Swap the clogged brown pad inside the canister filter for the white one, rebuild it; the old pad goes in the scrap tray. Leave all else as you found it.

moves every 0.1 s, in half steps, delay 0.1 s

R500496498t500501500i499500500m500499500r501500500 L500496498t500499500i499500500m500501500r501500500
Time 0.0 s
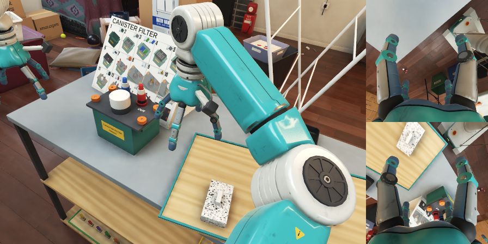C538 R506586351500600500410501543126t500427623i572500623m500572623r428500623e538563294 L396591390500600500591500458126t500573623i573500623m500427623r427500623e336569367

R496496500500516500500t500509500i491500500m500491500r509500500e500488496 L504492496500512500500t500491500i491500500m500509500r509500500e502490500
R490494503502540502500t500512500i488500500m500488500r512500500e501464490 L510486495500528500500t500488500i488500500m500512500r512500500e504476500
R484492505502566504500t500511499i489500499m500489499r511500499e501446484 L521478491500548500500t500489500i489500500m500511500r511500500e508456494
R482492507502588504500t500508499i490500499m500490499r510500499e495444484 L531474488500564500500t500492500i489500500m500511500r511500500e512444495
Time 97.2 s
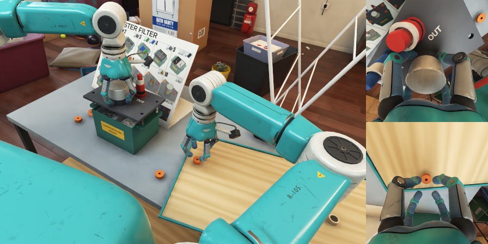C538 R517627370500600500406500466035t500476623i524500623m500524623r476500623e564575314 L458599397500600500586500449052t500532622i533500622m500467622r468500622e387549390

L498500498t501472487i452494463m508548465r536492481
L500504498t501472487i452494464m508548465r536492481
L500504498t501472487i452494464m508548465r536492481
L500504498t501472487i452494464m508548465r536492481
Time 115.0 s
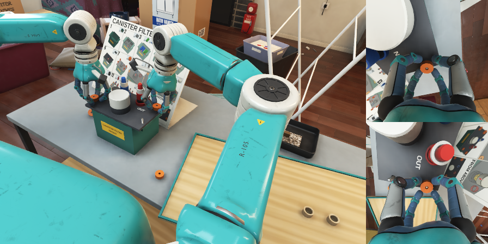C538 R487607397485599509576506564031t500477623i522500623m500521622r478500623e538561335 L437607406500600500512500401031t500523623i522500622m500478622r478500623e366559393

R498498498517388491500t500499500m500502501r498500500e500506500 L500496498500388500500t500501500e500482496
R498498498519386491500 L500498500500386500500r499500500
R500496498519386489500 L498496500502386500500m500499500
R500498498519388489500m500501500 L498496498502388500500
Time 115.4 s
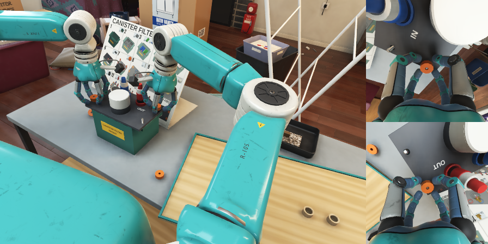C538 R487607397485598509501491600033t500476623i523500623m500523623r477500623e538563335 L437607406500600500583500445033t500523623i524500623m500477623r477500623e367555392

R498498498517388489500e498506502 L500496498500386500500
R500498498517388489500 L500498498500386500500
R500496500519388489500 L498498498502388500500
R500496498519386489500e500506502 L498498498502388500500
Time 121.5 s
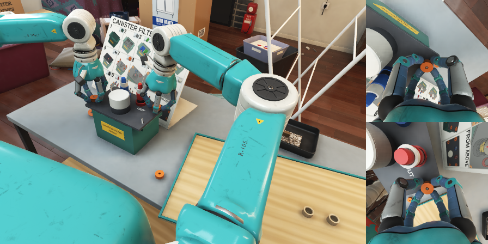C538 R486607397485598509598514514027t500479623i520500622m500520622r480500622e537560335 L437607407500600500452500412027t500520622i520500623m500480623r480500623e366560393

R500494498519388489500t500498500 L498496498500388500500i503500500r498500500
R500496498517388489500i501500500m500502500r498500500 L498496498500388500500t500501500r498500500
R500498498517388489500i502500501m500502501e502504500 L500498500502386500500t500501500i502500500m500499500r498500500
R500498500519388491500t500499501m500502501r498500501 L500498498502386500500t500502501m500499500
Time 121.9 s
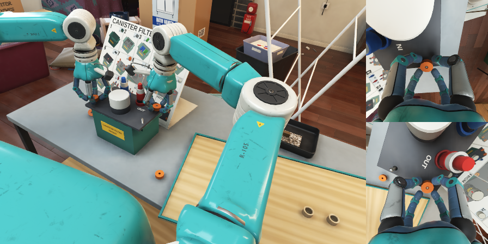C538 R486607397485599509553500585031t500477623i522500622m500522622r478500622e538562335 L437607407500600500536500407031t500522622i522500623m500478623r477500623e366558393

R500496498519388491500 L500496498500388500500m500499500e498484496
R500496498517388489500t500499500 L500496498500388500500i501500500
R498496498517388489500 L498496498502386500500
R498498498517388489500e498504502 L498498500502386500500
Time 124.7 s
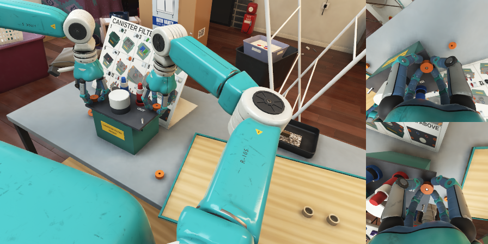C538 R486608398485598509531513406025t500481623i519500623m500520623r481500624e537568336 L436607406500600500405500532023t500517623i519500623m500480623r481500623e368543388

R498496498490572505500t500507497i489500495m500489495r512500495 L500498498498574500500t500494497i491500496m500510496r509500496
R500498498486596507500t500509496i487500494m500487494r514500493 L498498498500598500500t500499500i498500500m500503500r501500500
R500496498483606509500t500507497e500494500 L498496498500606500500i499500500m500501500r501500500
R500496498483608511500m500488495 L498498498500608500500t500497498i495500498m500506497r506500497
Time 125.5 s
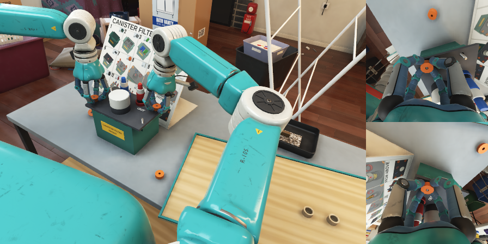C538 R486608398486599509408490461020t500484621i517500622m500518623r484500622e537566336 L437607407500600500526500596020t500516622i516500622m500482623r483500622e367550391

R498496498483608511500 L498496496500610500500
R498496498483610511500 L498496498500610500500
R496496498483608511500t500503499i490500496m500489495r510500496e498492502 L496496498500610500500
R496496498483608511500i491501496m500490495r508501497 L496496498500610500500
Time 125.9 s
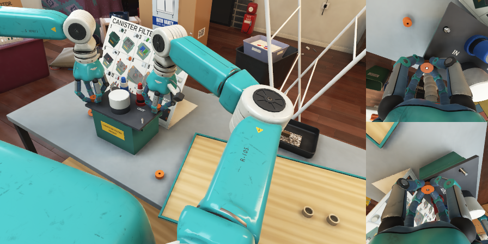C538 R486608398485599509411483542020t500484621i517500623m500518623r484500622e537565336 L437607407500600500589500545020t500516622i517500622m500483622r483500622e366553392

R496496500483608511500i489501495m500489494r509501496 L496496498500610502500
R498498500483608511500t500505498i488501494m500488493r511501495 L496496498500610502500e502506502
R498498500483608511500m500487493r511501495 L496496498498608500500
R496498500483608511500i487501494m500488494r510501496e502490496 L496496500498608500500
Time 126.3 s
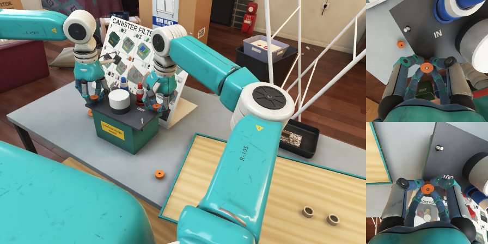C538 R486608398486599508473488595020t500484621i518500623m500517622r485500622e537565336 L437607406500600500593500464020t500516622i517500622m500483622r484500622e366555392

R496498500485608511500i487501493r510501496 L496496500500610500500
R498498500485608511500i487501493r510501496 L496496500500610500500
R498498500483608511500 L496496500500608500500
R498498500483608511500 L498496500500608500500e500502500
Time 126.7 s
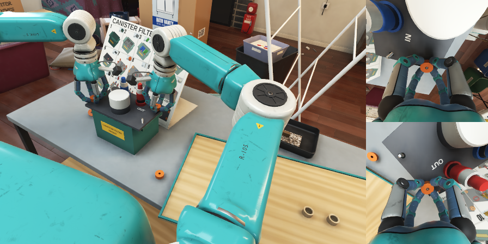C538 R486608397485599509552500585020t500483622i517500623m500517622r484500622e537563335 L437607406500600500536500407020t500516622i517500622m500483622r484500622e366558393

R498498500483610511500e500490500 L498496500500610500500
R498498500485608511500 L498496500500610500500
R498498500485608511500t500505498i489501494m501491496r508501497 L498498500500610500500
R498498500483608511500t500506498i488500494m501490496r509500497 L498496500500608500500
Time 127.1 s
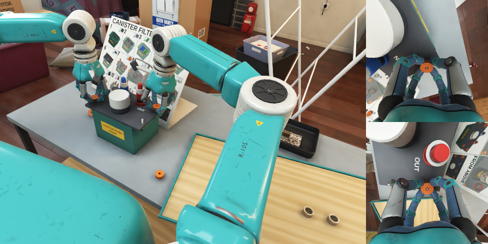C538 R486608397485598509597513519020t500483622i517500623m500516622r484500622e537561335 L436607406500600500455500411020t500516622i517500622m500483622r484500622e366560393

R498498500483608511500t500507497m501490495r510500496 L498496500500608500500
R498498500485600509500e500486496 L500498500500602500500
R498498500492564506500m501490495 L500496500500564500500
Ri488500494m501490496 L500496500500524500500
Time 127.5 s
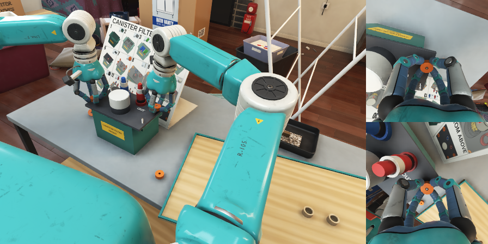C538 R486608398485599509586517452020t500483622i517500622m500517621r484500622e537559335 L436607406500600500409500459020t500516622i517500622m500483622r484500622e366562394

Rm501490496
hold
Rt500505497i491500495m500492497r508500496 L500496498500496500500t500494497i491501496m500509497r509501496
R500498500502488500500t500502499i497500499m500497499r503500499 L500496498500488500500t500498499i497500499m500503499r503500499
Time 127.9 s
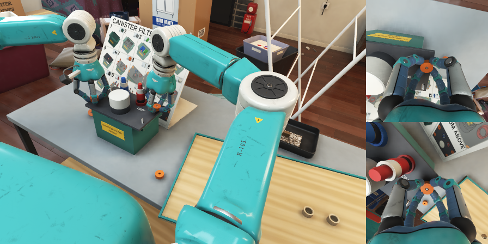C538 R486608398485599509585517451020t500483622i517500622m500517621r484500622e537559335 L436607406500600500408500460020t500516622i517500622m500482622r483500622e366562394

R500498500504472498500t500499500i501500500m500501500r499500500 L500496500500472500500t500501500i501500500m500499500r499500500
R500496500508446494500t500498500i502500500m500502500r498500500 L500498500502440500500t500502500i502500500m500498500r498500500
R500496498512422493500t500497500i503500500m500503500r497500500 L500498500502408500500t500503500i503500500m500497500r497500500
R502494498514412493500t500496500i504500500m500503500r497500500 L498498498500396500500t500504500i504500500m500496500r496500500e498488498
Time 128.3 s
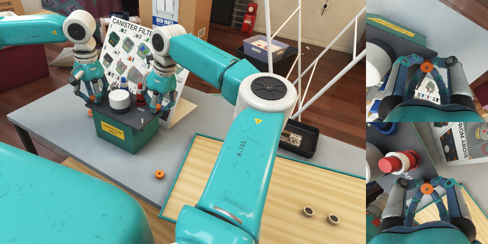C538 R486608398485599509598516488025t500481623i519500622m500519622r481500623e537560335 L436607407500600500434500425025t500519623i519500623m500480623r481500623e366561394

R502494498514412493500t500497500i503500500 L498496498500394500500m500498500
R500494498514412493500m500501500 L500496498500394500500
R498498496515410491500t500499500i502500500r498500500 L500498498500392500500t500502500m500499500r498500500
R498496498515410491500t500499500m500501501r498500500 L500498498502392500500i501500500m500498500
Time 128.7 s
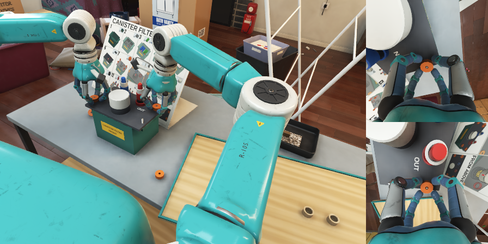C538 R486607398485598509584508553030t500478623i522500622m500521622r479500623e538562335 L437607407500600500509500400030t500522623i522500623m500478623r478500623e366559393

R500496498515410491500t500498500m500502501r498500500e498502500 L498496498502392500500i501500500r498500500e496484496
R500496498514410493500m500502501 L498496498502394500500t500501500
R500496498514410493500i501500501 L498498498500392500500
R500498498515410491500 L500498498500392500500
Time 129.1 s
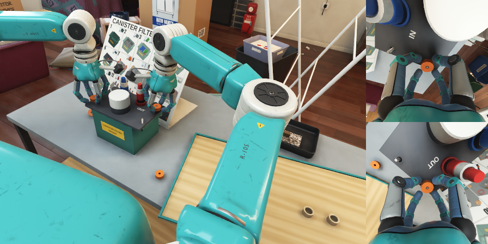C538 R486607397484598509531496595033t500476623i523500623m500523623r477500623e538563335 L436607406500600500579500438033t500523623i523500623m500477623r477500623e366556393

R498498498515410491500 L498498500502392500500
R498498498513412491500t500500501e498498500 L500496498502394500500
R500496500513412491500 L500496498502394500500
R500496500515410491500 L498496498502392500500e500484496
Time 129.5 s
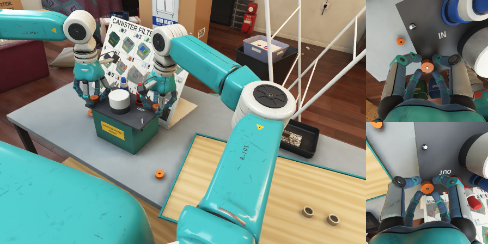C538 R486607398485599509464487592033t500476623i524500623m500523623r477500623e537564335 L436607407499600500599501515033t500523623i523500623m500477623r476500623e367554392

R500498498514410493500 L498498498500392498500
R500496498514410493500 L500496498500394498500
R500498498515412491500 L500498498500394500500
R498498498515412491500 L500498498502394500500
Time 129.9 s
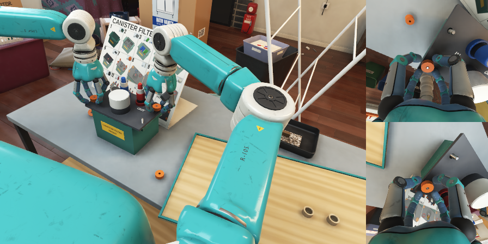C538 R486607398485598509414483547033t500476624i524500623m500523623r477500623e538565335 L436607407500600500557500582033t500523623i523500623m500477623r476500623e366552391

R498496498515410491500 L500496498502392500500e506480494
R500496498514410493500 L498496498500392500500
R500498498514412493500e500500502 L498496500500394500500
R498498500515412491500 L498498500500392500500
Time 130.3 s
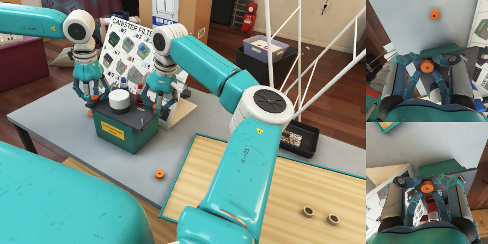C538 R486607397485598509403487480033t500476624i524500623m500523623r477500623e538566335 L436607406500600500479500598033t500523623i523500623m500477623r476500623e367548390

R498496498513418491500 L500496498502400500500
R500496498508448494500 L500496498502440500500
L500498498500478500500
hold
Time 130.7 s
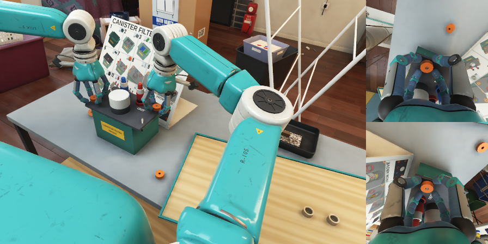C538 R486607398485598509418493443033t500476624i524500623m500523623r477500623e537567336 L436607407500600500436500577033t500523623i523500623m500477623r476500623e367547390

R498498498500500500500
R500498498500502500500t500505500i495500500m500497501r503500501 L500496498500504500500t500497500i497500500m500503500r503500500
R498500498498510502500t500506500i494500500m500496501r504500501 L500496498500512500500t500496500i496500500m500504500r504500500
R498500498496522502500t500506499i494500499m500495500r505500500 L498496498500522500500t500496500i496500500m500504500
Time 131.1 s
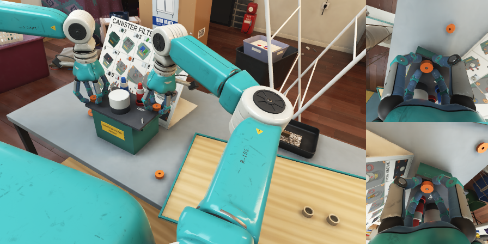C538 R486607398485598509416492446028t500480624i521500624m500521624r479500624e537567336 L436607407500600500439500579029t500521623i521500623m500478623r478500623e367547390

R498500498496534504500t500503499m500497499r503500499 L498496496500534500500t500496500i496500500m500504500r504500500
R498498498494546504500t500506498i492500497m500492497r508500497 L500496496500548500500t500499500i499500500m500501500r501500500
R498496498490562505500t500502499i497500499m500497499r503500499e498490500 L500496498500570500500t500496498i493500497m500507497r507500497
R498496500488578507500t500504498i493500497m500493497r507500497 L498498500500592500500t500493497i489500495m500511495r511500495
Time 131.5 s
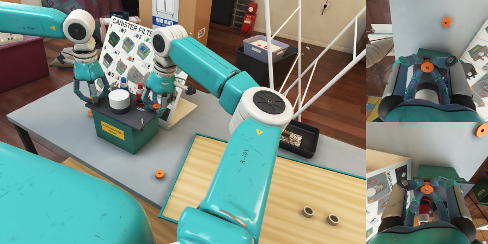C538 R486608397485599509403487479021t500483623i517500623m500518623r482500623e537566336 L436607406500600500472500596023t500518623i518500623m500481623r481500623e367548390

R498496498488586507500t500506497i491500496m500491496r509500496 L498496498500602500500t500495498i492500497m500508497r508500497
R500496498488586507500t500507497i490500495m500490496 L500496498500604500500m500508497e500506502
R500496498487586509500 L500496498500604500500i494500498m500507497r508500497
R498496498487588509500i490500495 L498496498500604500500i494500497
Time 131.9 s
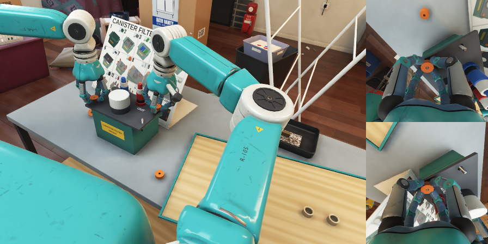C538 R486608397485598509412483544020t500484622i517500623m500517623r483500622e538566335 L436607406500600500548500587021t500517622i517500622m500482622r482500622e366550391

R498496498485586509500m500490495r509500496 L498496498498604500500
R498496498485586509500i489500495e498494502 L498496498498604500500
R498496498486586507500t500507497m500489495 L498496496500604500500t500495497i493500496m500508496r509500496
R498496498488586507500m500490495r508500497 L498496496500604500500t500494497i492500496m500509496e500506502
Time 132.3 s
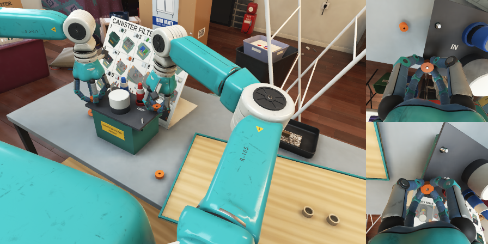C538 R486608398485599509458486590020t500483622i517500623m500517623r484500622e537565336 L436607407500600500596500527021t500518622i517500622m500483622r482500622e366554392

R498496498487588509500 L498496498500604500500t500493497i490500496m500510496r510500496
R500496498487588509500i488500494m500489495r509500497 L498496498500604500500r511500495
R500496498485586509500i489500495m501491496r507500498 L498496498500604500500m500510495
R498496498485586509500m501491496e502492496 L498496498500604500500i490500495
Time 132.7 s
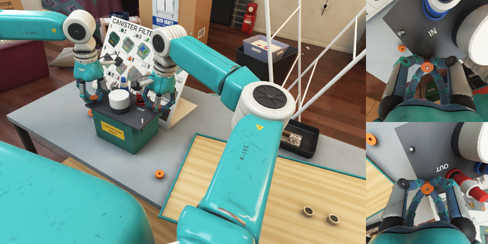C538 R486608398485599509523495597020t500483623i517500623m500516622r484500622e537564335 L437607407500600500587500451021t500517622i517500622m500483622r483500622e366556393

R498496498487586509500m501491496 L498496498500604500500
R498496498488586507500m501491496 L498496498498604500500
R498496498487586509500 L498496498500604502500
R498496498487588509500 L498496498500604500500
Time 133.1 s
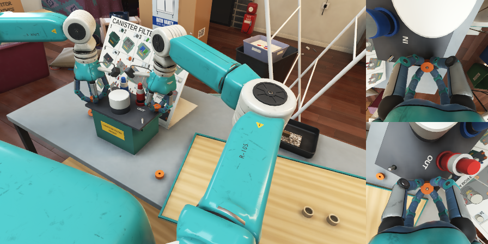C538 R486608398485599509578506563020t500483623i517500623m500516622r484500622e537562335 L437607407500600500526500403021t500517622i517500622m500483622r483500622e366559393

R500496498485588509500e500492500 L498496498500604500500
R498496498486582507500 L498496498500600500500
R498496498492562506500t500508496i488499493m501491496r509499497 L498496498500576500500
R498498498496542506500t500509496i487499493m501490496r510499496 L498496498500548500500
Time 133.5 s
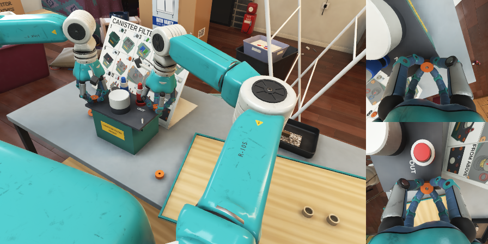C538 R486608398486599509599514509020t500483623i517500623m500516622r483500622e537561335 L436607407500600500458500409021t500517622i517500622m500483622r483500622e366561394

R498496498500500500500i487499493m501490496r510499496 L498496498500500500500t500494497m500509496r508501496
Rt500509495i487499493m501490496r510499496 Li490501496r507501497
Ri487499493m501490496r510499496 Li490501496r507501497
Ri487499493m501490496r510499496
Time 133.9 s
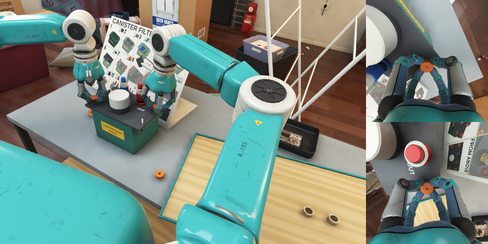C538 R486608398486599508599513509019t500483623i516500623m500516622r483500622e537561335 L436607407500600500458500409020t500517622i517500622m500483622r483500622e366561394

Ri487499493m501490496r510498496
Ri487498493m501490496r510498496 Lt500495498i491501496m501508497r507501497
Ri487498493m501490496r510498496 L500496498500510500500t500496498i492501497m501506498r505501498
Ri487498493m501490496r510498496 L500496498500524500500i492501497m501506498r505501498
Ri487498493m501490496r510498496 L498498498500548500500i492501497m501506498r505501498
Ri487498493m501490496r510498496 L498498498500572500500t500495498i492501496m501507497r507501497
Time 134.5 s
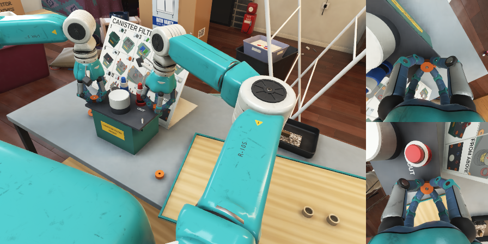C538 R486608398486599508599513509019t500483623i516500623m500516622r484500622e537561335 L437607407500600500441500419020t500517622i517500622m500483622r483500622e366561394

Ri487498493m501491496r510498496 L498496498500568500500t500494497i490501495m501508496r508501496
Ri487498493m501491496r510498496 L498498498500548500500t500493497i489501495m501510496r509501496
R498496498500500500500i487498493m501491497r510498496 L498498498500482500500i489501495m501510496r509501496
Ri487498493m501491497r510498496 Li489501495m501510496r509501496
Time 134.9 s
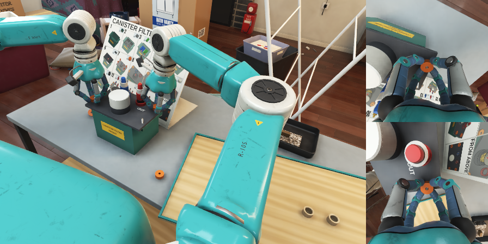C538 R486608398486599508599513509019t500483623i516500623m500516622r484500622e537561335 L436607406500600500423500436020t500517622i516500622m500483622r483500622e366562394

Ri487498493m501491497r510498496 Li489501495m501510496r509501496
Rt500509495i487498493m501490496r510498496 Li489501495m501510495r509501496
Ri487498493m501491496r510498496 Li489501495m501510495r509501496
Rt500505498i492499496m501495498r505499498 Lt500496499i494501498m501505498r505501498
Rt500501500i499500500m500499500r501500500 Lt500499500i499500500m500501500r501500500
Rt500499500i501500500m500501500r499500500 Lt500501500i501500500m500499500r499500500
Rt500497500i502500500m500503500r497500500 Lt500503500i503500500m500498500r497500500
Rt500496500i503500500m500504500r496500500 Lt500504500i503500500m500497500r496500500
R500498498t500496500i504500500m500504500r496500500 Lm500497500r497500500
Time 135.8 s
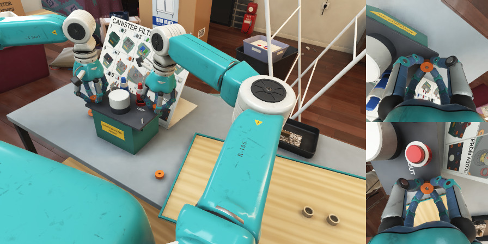C538 R486608398486599508599513509025t500481623i519500623m500519622r481500623e537561335 L436607406500600500427500432024t500519622i519500623m500481622r481500622e366562394

L500496498i502500500
Ri503500499r498500500 Lt500502500i502500500m500497500r498500500
Rt500499500i502500500m500502501r498500500 Li503500500
Rt500499500 Lr498500501
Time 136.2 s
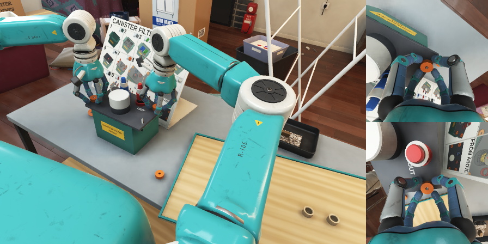C538 R486608397486599508599513509031t500478623i522500623m500522622r478500623e537561335 L436607406500600500427500432031t500522623i522500623m500478623r478500622e366562394

R500490498t500499500 L500490498t500501501
R502476496i501500500 L500478498m500499501
R505460488502490498500 L498464502500492500500r499500500
R507450474504472496500 L491450512500476500500
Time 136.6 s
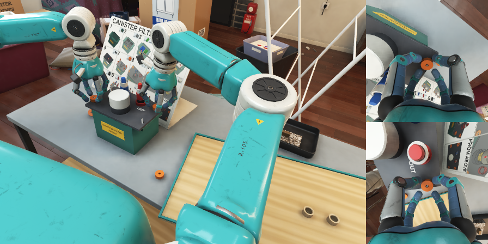C538 R487603397486599508598513512033t500477623i523500623m500523623r477500623e538559334 L436603407500600500428500430033t500523623i523500623m500476623r477500623e367560394

R506456456506450494500 L485454523502456500500
R505476440509424490500 L478474535502434500500
R504494430509408488500 L474490543500418500500
R504498428507404488500e535500476 L471496547500414500500
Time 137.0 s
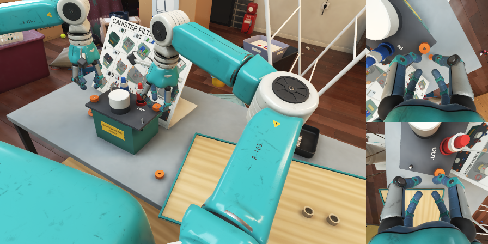C538 R488598385488599508579505561033t500477623i524500623m500523623r477500623e545557330 L432597414500600500468500405033t500523624i523500623m500476624r476500623e365557393

R504498426507402488500e533500476 L472500545500412500500
R502498426507402488500e529506480 L474506539502412500500
R502504432505402490500e527510481 L476512537502412500500
R503512440505402490500e521510485 L480520531500414500500
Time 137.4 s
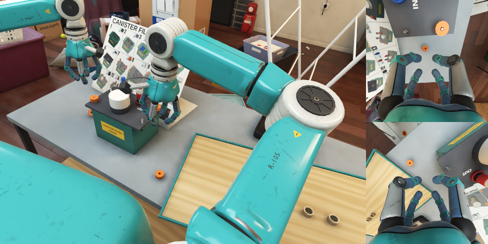C538 R489598369492600505516496599033t500477623i524500623m500523623r477500623e551558325 L426599424500600500534500406033t500523624i523500623m500476624r476500623e363557392

R503524446505402490500 L483530525500414500500
R500534456502402492500 L487540519502412500500
R500546468500402492500 L491550514502412500500
R501562478500402492500 L496560506500414500500e494518502
